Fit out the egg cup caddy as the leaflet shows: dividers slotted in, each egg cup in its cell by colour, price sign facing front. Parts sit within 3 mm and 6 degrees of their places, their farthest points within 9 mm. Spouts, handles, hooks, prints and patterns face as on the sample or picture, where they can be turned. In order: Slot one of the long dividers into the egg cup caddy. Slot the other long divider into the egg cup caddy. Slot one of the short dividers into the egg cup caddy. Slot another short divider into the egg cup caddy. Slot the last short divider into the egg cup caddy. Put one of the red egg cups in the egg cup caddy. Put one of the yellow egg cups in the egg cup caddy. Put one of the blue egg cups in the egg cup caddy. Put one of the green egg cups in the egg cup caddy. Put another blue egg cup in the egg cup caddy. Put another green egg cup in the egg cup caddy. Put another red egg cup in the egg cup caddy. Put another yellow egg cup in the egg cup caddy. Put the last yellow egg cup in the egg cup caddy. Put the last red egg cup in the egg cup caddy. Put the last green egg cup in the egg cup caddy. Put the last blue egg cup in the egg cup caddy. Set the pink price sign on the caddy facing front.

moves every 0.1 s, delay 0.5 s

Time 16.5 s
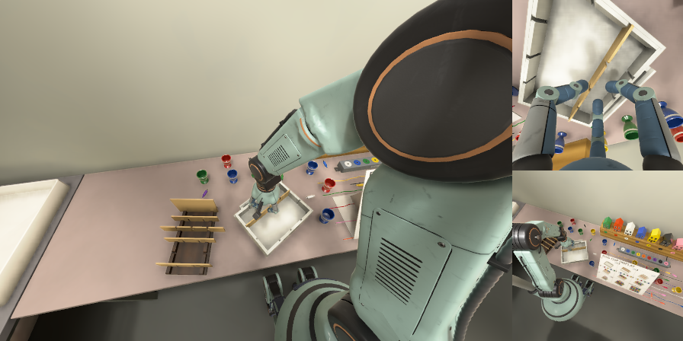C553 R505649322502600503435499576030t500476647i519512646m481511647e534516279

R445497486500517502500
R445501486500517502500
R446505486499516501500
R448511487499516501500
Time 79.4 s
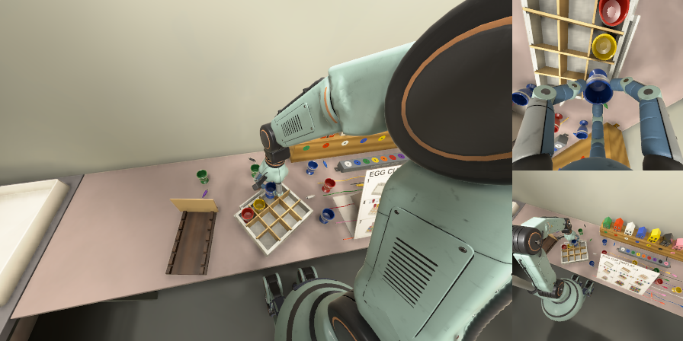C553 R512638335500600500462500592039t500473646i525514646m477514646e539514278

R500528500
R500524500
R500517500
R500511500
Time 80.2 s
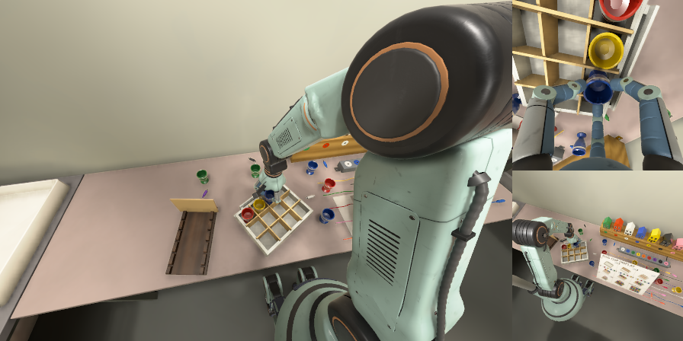C553 R512652335500600500462500593039t500473646i525514646m477514646e535520287

hold
R500500500t500511496i485493494m515491494
R500499500t500504499i495497499m505497499
Rt500499500i501500500m499500500
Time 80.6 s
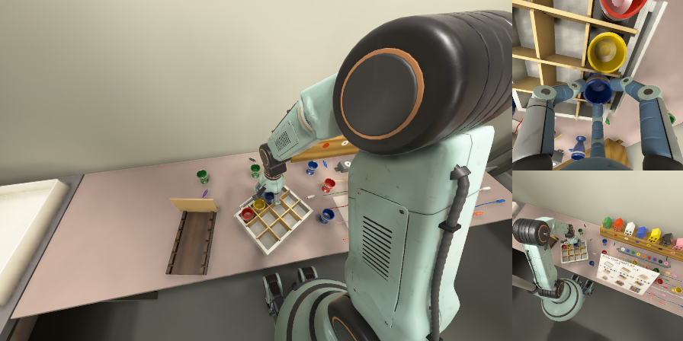C553 R512655335500600500462500593039t500473646i525514646m477514646e534521289

R500499500t500497500i503501500m498501500
R500495500t500495500i504502500m496502500
R500489500t500482500i515509500m485509500
R498479500i513508500
R494472502t500488500i510506500
R482470507i503502500
R468473512
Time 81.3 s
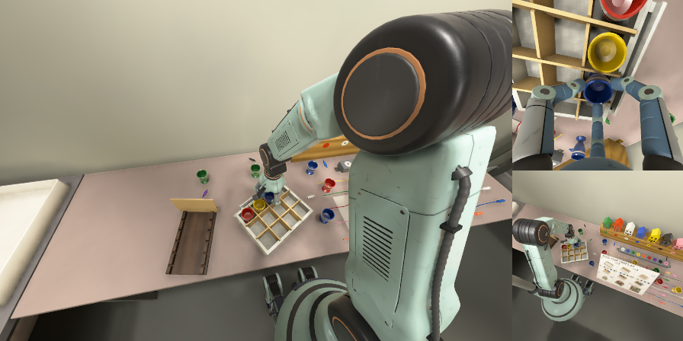C553 R512655335500600500462500593043t500471646i527515647m475514647e535521289

R457479517
R451485519
R448490520
R447494520
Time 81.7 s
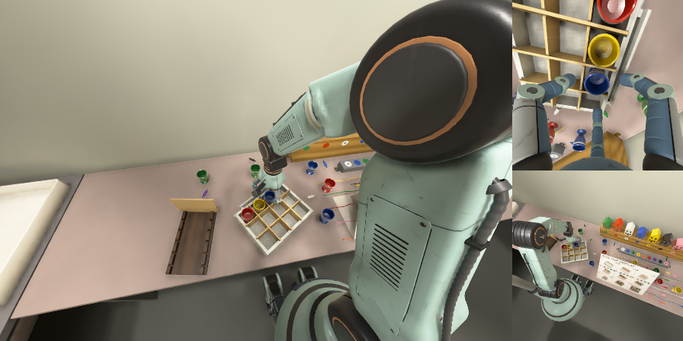C553 R511647336500600500462500592074t500454646i539522647m462522647e536518284

R447498519
R446500520
R446503520
R447506520
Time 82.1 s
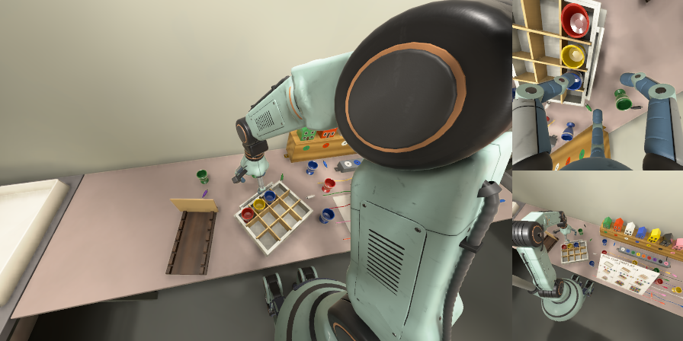C553 R494637342500600500462500592076t500454646i540523647m460523647e531519285

R449509519
R451510518
R457512517
R464514515
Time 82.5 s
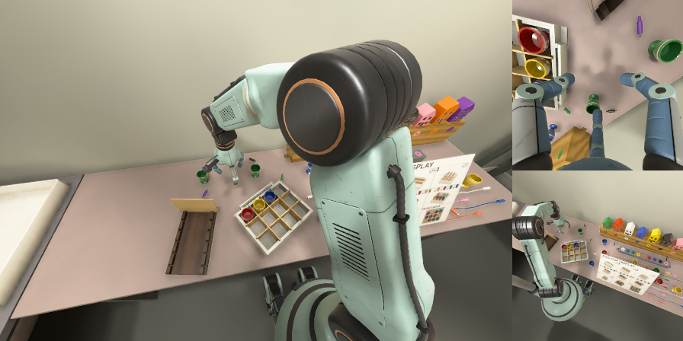C553 R474635349501600500462501592076t500454646i540523647m460523647e519528293

R473516511
R481516507
R489514504
R495510502
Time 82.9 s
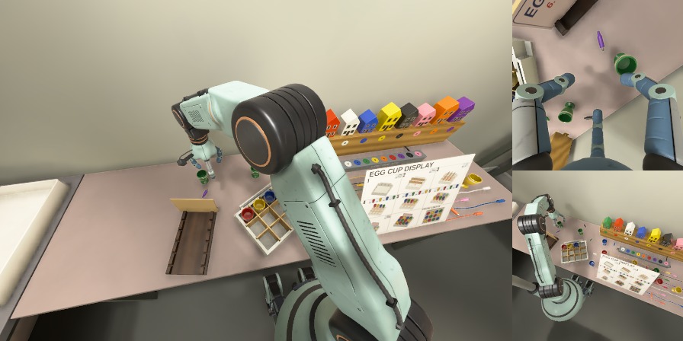C553 R449639358501600499462501592076t500454646i540523647m460523647e505543300

R498505501
hold
R500501500
hold
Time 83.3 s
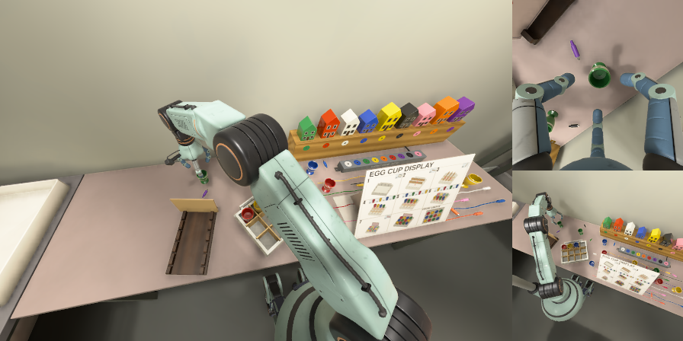C553 R437644362500600499462501592076t500454646i540523647m460523647e496558305

hold
hold
R504508499t500505500i496498500m504497500
R506517499
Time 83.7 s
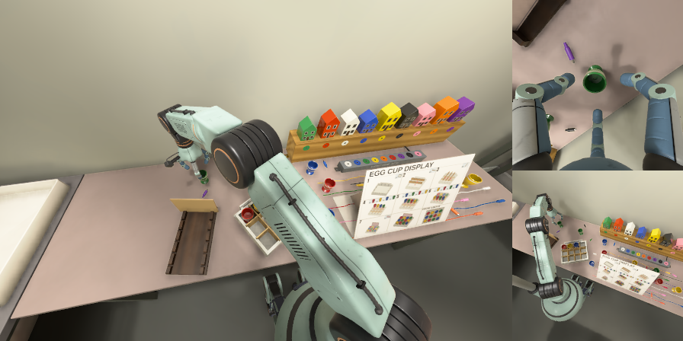C553 R435648363500600500462500592076t500454646i540523647m460523647e495560305

R505520499t500505500i496497500m504497500
R502517500t500505500i496497500m505498500
R500512500t500505500i495497500m505498500
R500508500t500505500i495498500m505498500
Rt500505500i495498500m505497500
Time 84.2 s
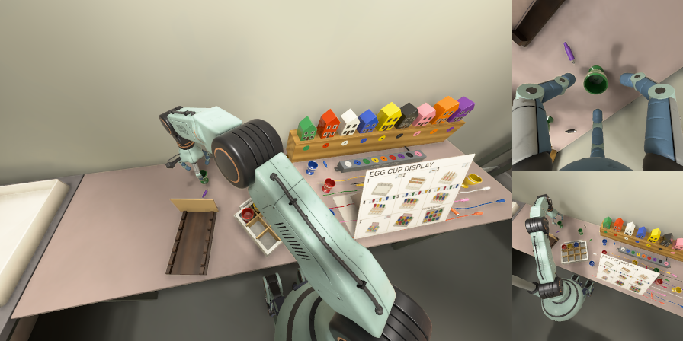C553 R436651363500600500462500592073t500456647i538522647m461522647e495560305

Rt500505500i495497500m505497500
Rt500505500i495497500m505497500
Rt500505500i495497500m505497500
Rt500505500i495497500m505497500
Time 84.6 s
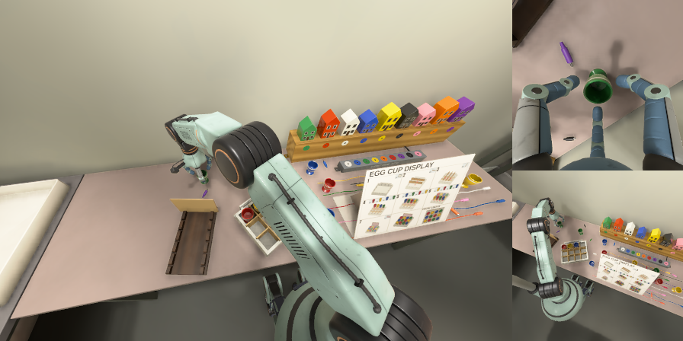C553 R437657363500600500462500592061t500462647i533519647m467520647e495562306

Rt500505500i495497500m505497500
Rt500505500i498499500m501499500
Rt500505498i493496497m507496497
Rt500510495i485492493m515491493
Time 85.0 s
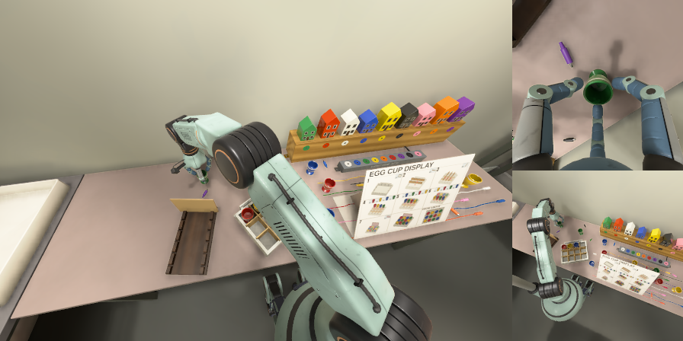C553 R437658363500600500462500592048t500468647i528516647m472516647e495562307

Rt500515494i480488490m521488490
Rt500515494
R500495500
R500488500
R504477499i481490492m519488491
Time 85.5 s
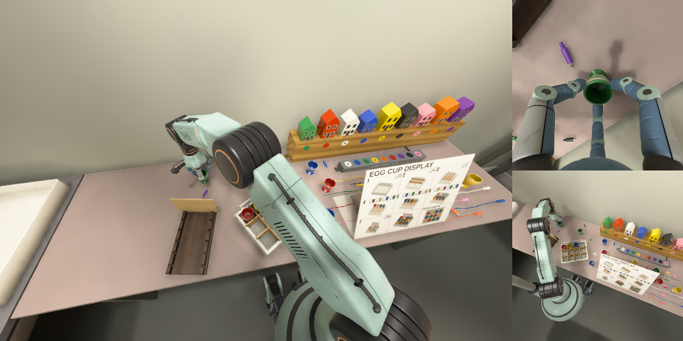C553 R437658363500600500462500592042t500472647i525515647m474515647e495562307

R510468498
R522462495
R534462492
R543467490
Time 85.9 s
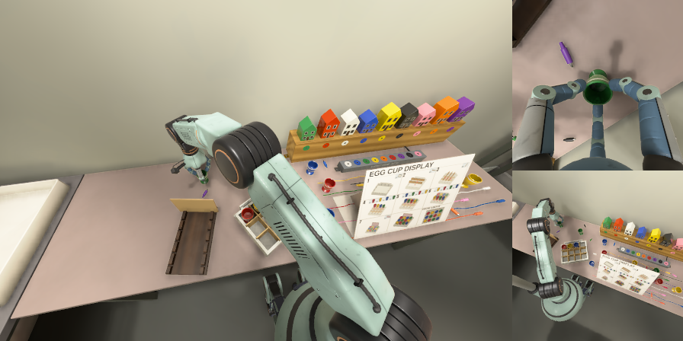C553 R437658363500600500462500592040t500473646i524513646m476514646e495562306

R549472489
R551477488
R552480488
R553482488
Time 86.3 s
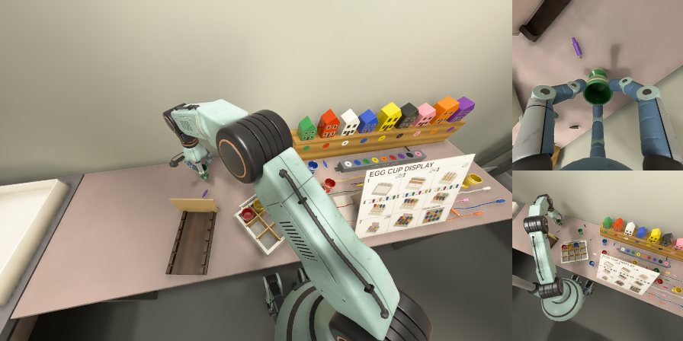C553 R442644362500600500462500592039t500473646i524513646m476514646e500552304

R553483488
R554487488
R555492488
R555499488
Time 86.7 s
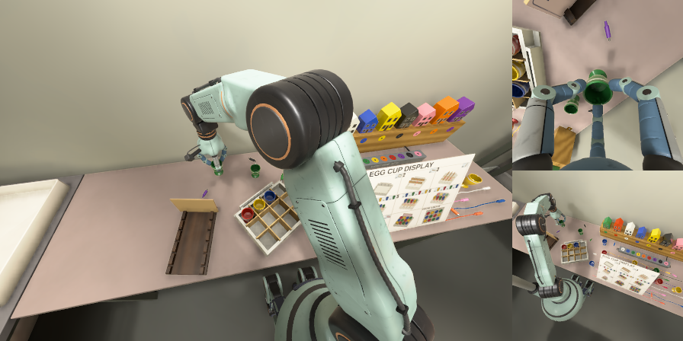C553 R461632358499600500462499592039t500473646i524513646m476514646e514534297

R555505488
R551510489
R547513490
R538516492
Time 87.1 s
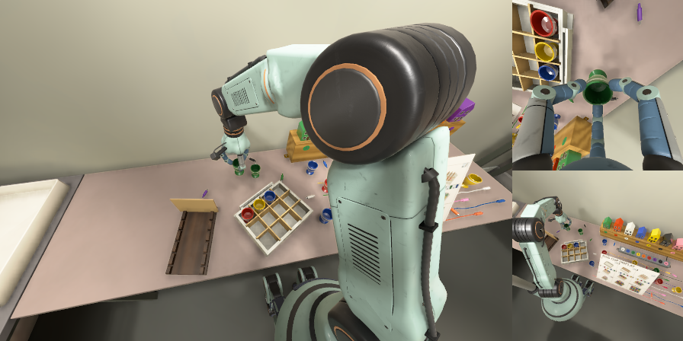C553 R481625353499600500462499592039t500473646i524513646m476514646e528522288

R531518493
R521518495
R513517497
R506513499
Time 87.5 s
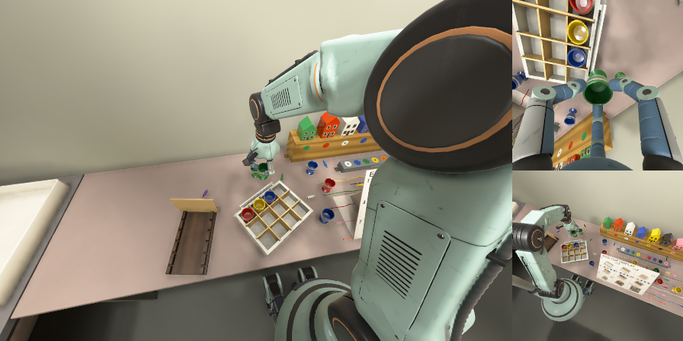C553 R508627348499600500462499592039t500473646i524513646m476514646e538516281

R503508500
hold
hold
hold
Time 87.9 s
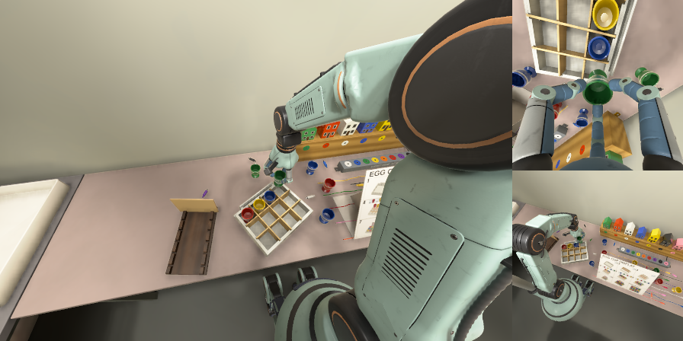C553 R522634345499600500462500592039t500473646i524513646m476514646e542515280

R499506500
R499513500
R500521500
R500527500
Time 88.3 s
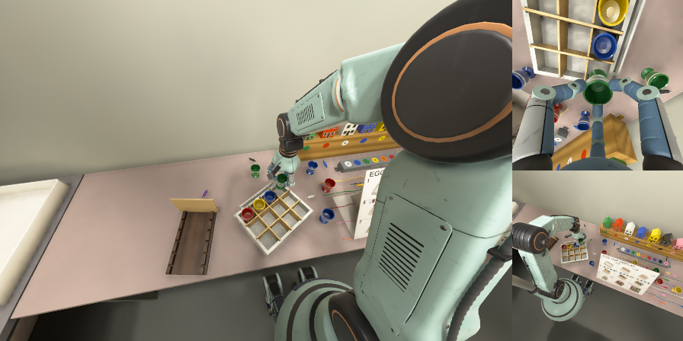C553 R524638345500600500462500592039t500473646i524513646m476514646e541516282

R500528500
R500524500
R500518500
R500511500
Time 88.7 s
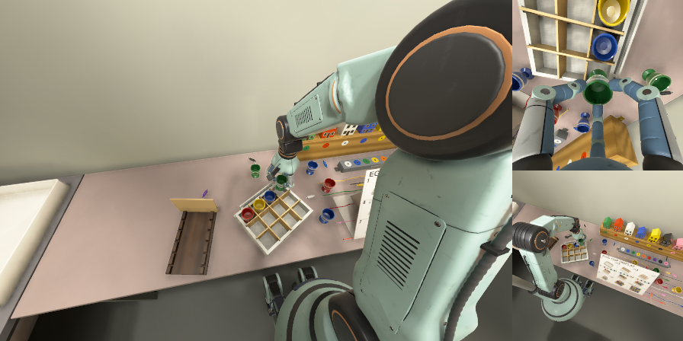C553 R523641345500600500462500592039t500473646i524513646m476514646e541517284

R500506500
R500503500
hold
hold
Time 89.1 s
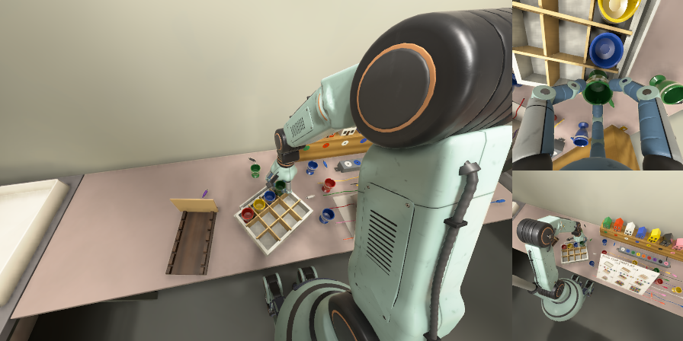C553 R523651345500600500462500592039t500473646i524513646m476514646e539521291

Rt500507497i490495496m510493496
R500499500t500499500i499500500m501500500
Rt500498500i502501500m498501500
R500499500t500496500i504502500m497502500
